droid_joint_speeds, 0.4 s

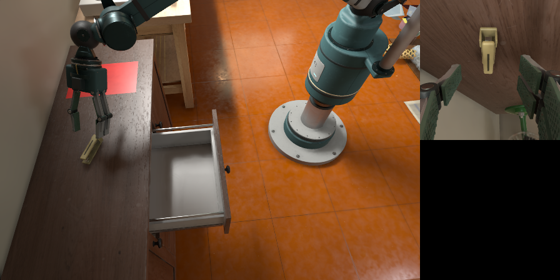R joints -14 58 111 34 70 -62, 1172 447 892, 21 59 -78, -94 34 1, 90. Torso joints 57. Camera 782 995 1617, -3 -53 -85, -100 10 -2

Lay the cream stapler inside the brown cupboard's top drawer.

[-0.05, 0.17, 0.01, -0.01, -0.04, 0.01, 0.45, 0.000]
